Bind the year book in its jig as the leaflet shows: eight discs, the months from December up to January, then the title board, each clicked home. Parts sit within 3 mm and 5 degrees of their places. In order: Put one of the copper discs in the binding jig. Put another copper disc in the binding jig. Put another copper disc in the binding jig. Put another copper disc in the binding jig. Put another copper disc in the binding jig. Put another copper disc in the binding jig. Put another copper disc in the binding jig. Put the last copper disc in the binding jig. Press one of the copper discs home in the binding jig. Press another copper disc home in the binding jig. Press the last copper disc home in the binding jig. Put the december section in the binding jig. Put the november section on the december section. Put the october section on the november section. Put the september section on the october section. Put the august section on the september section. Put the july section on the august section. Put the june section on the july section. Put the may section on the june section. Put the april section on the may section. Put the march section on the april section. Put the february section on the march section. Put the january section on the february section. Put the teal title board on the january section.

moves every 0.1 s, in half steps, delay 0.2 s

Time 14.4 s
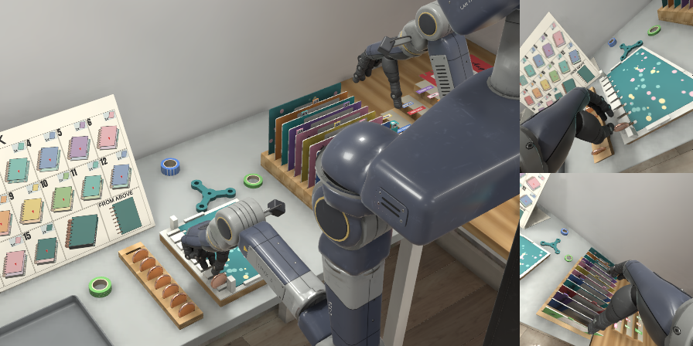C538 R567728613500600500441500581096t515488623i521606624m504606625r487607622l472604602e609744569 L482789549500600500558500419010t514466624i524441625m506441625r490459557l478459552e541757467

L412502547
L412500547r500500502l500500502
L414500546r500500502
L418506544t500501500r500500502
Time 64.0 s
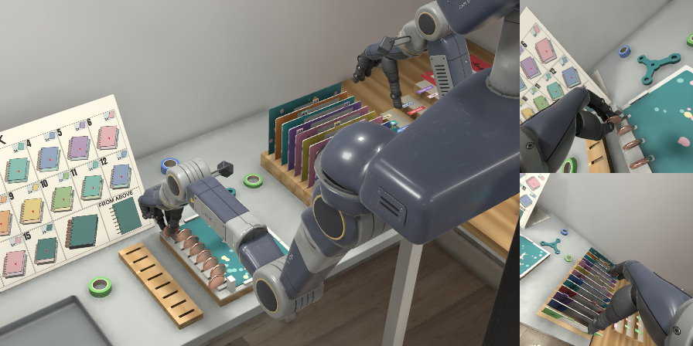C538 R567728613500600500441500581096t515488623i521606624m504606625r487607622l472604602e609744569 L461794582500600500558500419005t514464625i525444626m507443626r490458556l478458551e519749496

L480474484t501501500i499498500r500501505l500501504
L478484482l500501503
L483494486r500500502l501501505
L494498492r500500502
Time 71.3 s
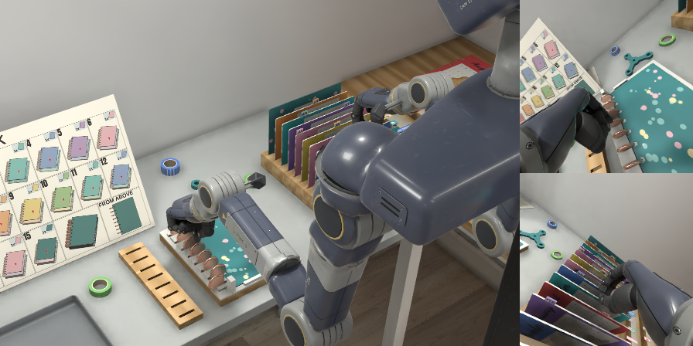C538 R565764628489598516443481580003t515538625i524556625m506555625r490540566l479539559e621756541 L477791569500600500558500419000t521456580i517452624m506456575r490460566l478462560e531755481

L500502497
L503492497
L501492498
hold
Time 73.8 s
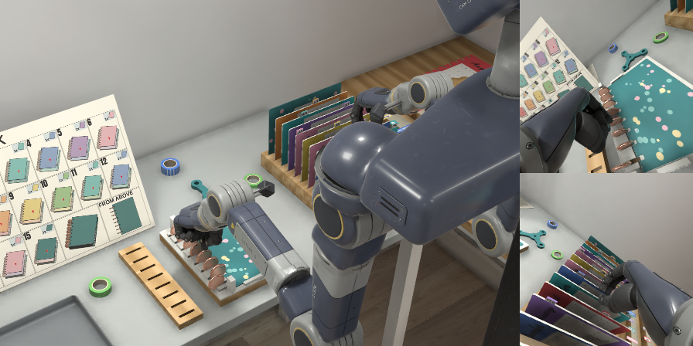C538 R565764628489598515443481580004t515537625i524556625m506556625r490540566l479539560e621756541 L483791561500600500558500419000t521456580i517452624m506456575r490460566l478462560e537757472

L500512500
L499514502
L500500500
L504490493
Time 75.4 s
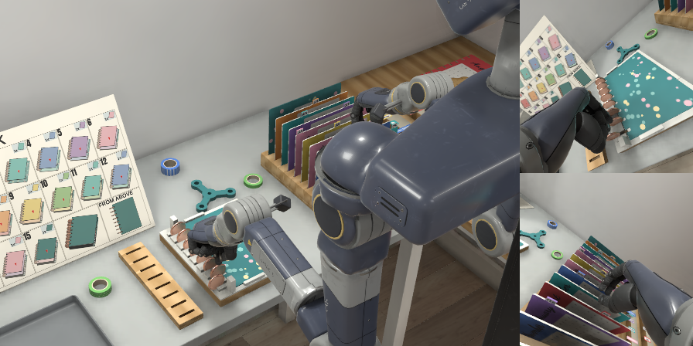C538 R565764628489598515443481580004t515537625i524556625m506556625r490540566l479539560e621756541 L490791550500600500558500419000t521456580i517452624m506456575r490460566l478462560e544756462

L501512498
L499514502
L498500499
L498480499
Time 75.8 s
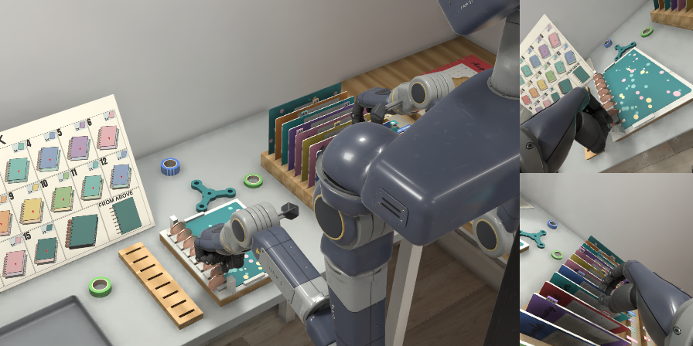C538 R565764628489598516443481580004t515537625i524556625m506556625r490540566l479539560e621756541 L492792548500600500558500419000t521456580i517452624m506456575r490460566l478462560e545756460

L490462512
L479454529
L466464548
L459480557
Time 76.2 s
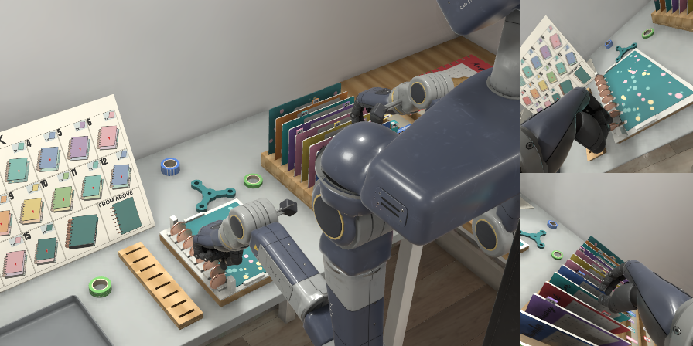C538 R565763628489598516443481580004t515537625i524556625m506556625r490540566l479539560e621756541 L490787550500600500558500419000t521456580i517452624m506456575r490460566l478462560e541756465

L456488560
L459490557
L476494532
L494496508
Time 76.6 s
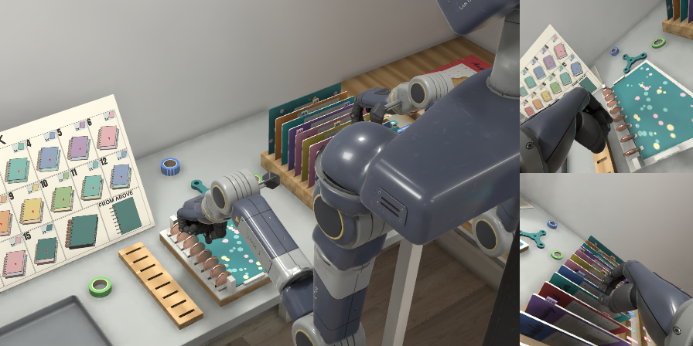C538 R565764628489598516443481580004t515537625i524556625m506556625r490540566l479539560e621756541 L481783563500600500558499419000t521456580i517452624m506456575r490460566l478462560e532755480

hold
hold
hold
L509526489
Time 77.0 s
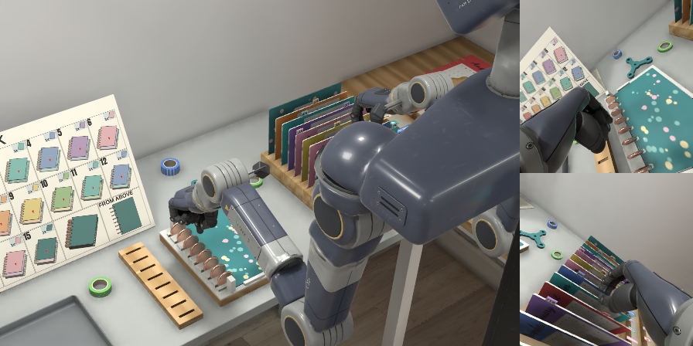C538 R565764628489598516443481580004t515537625i524556625m506556625r490540566l479539560e621756541 L479782566500600500558500419000t521456580i517452624m506456575r490460566l478462560e531755481

L515550481
L513542484502500501500
L505524494
L501518498
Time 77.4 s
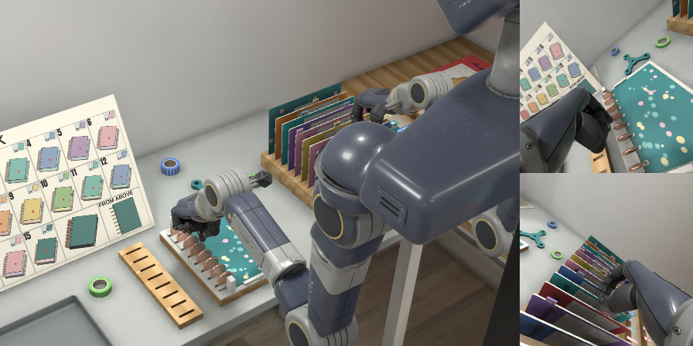C538 R565764628489598515443481580004t515537625i524556625m506556625r490540566l479539560e621756541 L480789564500600500558500419000t521456580i517452624m506456575r490460566l478462560e534756476

L500518500
L498512499
Li500498501
hold
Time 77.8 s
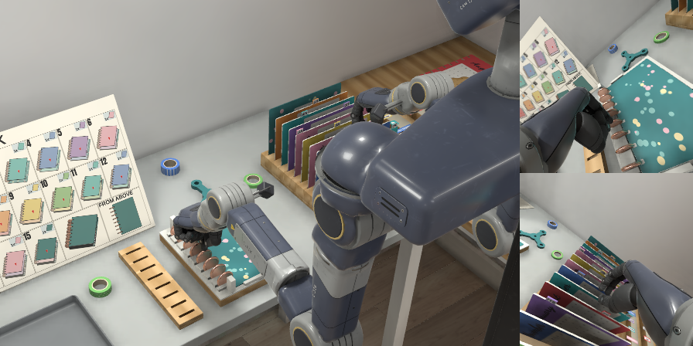C538 R565764628489598516443481580004t515537625i524556625m506556625r490540566l479539560e621756541 L480792564499600501558501419000t521456580i518455624m506456575r490460566l478462560e534756476

Li499497501
Li499495502
L504504495
L504492495i499494502
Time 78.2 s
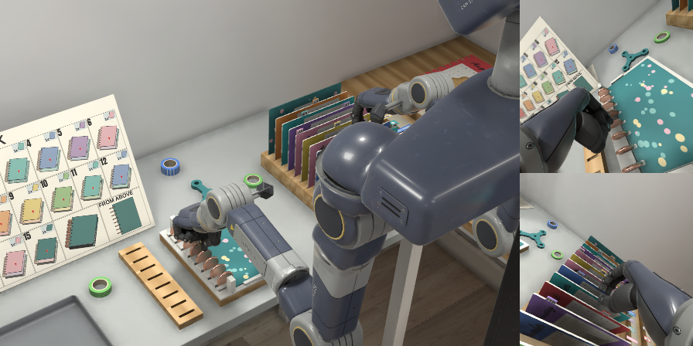C538 R565764628489598516443481580004t515537625i524556625m506556625r490540566l479539560e621756541 L480792564499600501558501419000t521456580i518455623m506456575r490460566l478462560e534756476

L510488485i499496501
R501498498 L521490468i499497501
L525496466i500501500
L515502481i500502500
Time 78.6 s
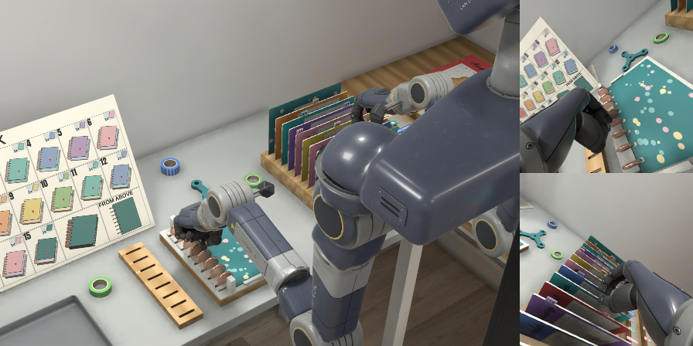C538 R565764628489598515443481580004t515537625i524556625m506556625r490540566l479539560e621756541 L482791562500600501558501419000t521456580i517450625m506456575r490460566l478462560e536756473

L504508495
L498516499
L497514500
hold
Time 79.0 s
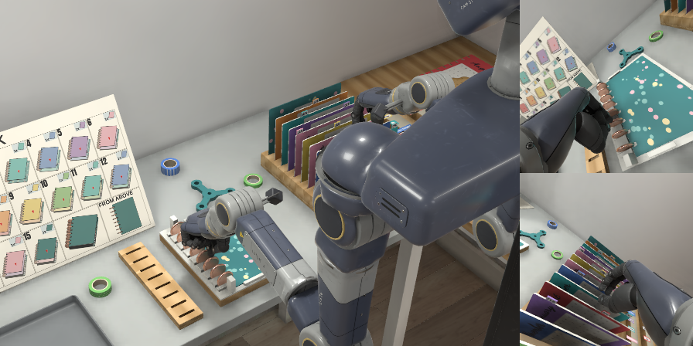C538 R566764628489598516443481580004t515537625i524556625m506556625r490540566l479539560e621756541 L484792559499600501558501419000t521456580i517453624m506456575r490460566l478462560e538757471

L504508495i500498501
hold
Li499497501
L503508497i499496501
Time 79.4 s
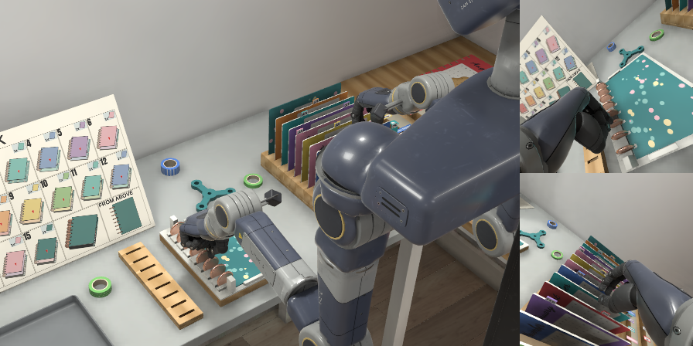C538 R566764628489598516443481580004t515537625i524556625m506556625r490540566l479539560e621756541 L484792559499600501558501419000t521456580i518455624m506456575r490460566l478462560e538757471

L503498497i499495502
L505490491
L516488477
L526492462i500499500
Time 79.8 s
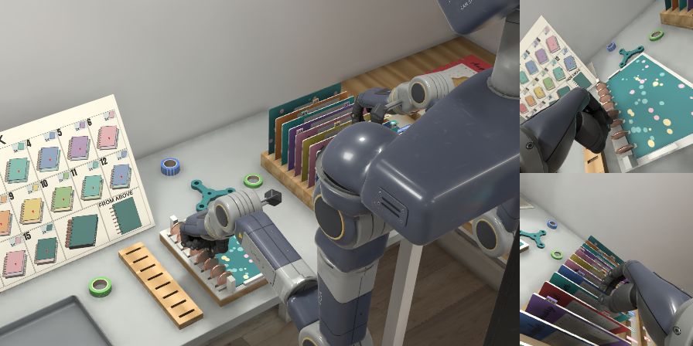C538 R565764628489598515443481580004t515537625i524556625m506556625r490540566l479539560e621756541 L484792559500600501558501419000t521456580i517452624m506456575r490460566l478462560e538757471

L520498472i500502500
L508504491
L500512500
L499518502
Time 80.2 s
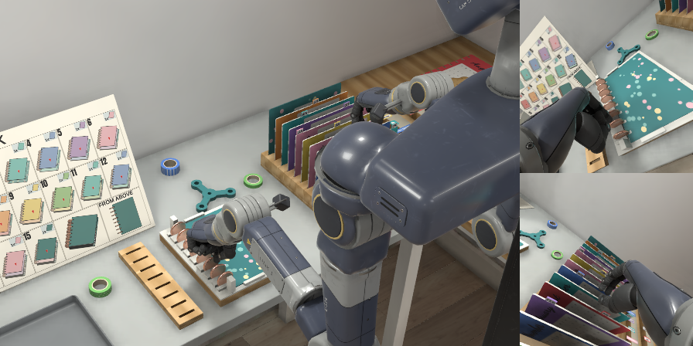C538 R566763628489598516443481580004t515537625i524556625m506556625r490540566l479539560e621756541 L488791553499600501558501419000t521456580i517450625m506456575r490460566l478462560e541757466

L500512500
Li500498501
hold
Li499497501
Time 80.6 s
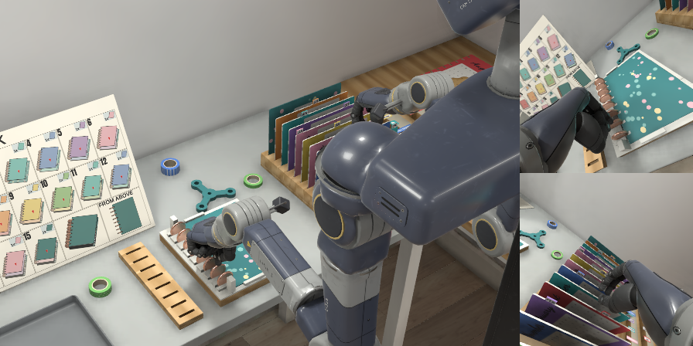C538 R565764628489598516443481580004t515537625i524556625m506556625r490540566l479539560e621756541 L488792554499600501558501419000t521456580i518455624m506456575r490460566l478462560e541756466

L503508497i499496501
L504498495i499495502
L505490491
L516488477i499496501
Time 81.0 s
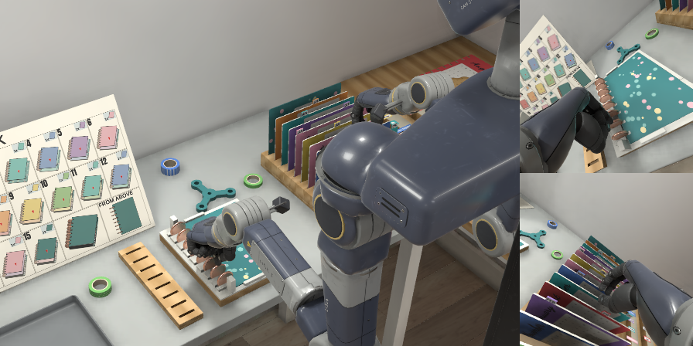C538 R565764628489598516443481580004t515537625i524556625m506556625r490540566l479539560e621756541 L488792554500600501558501419000t521456580i517453624m506456575r490460566l478462560e541757466

L526492462i500499500
L520498472i500502500
L508504491
L500512500
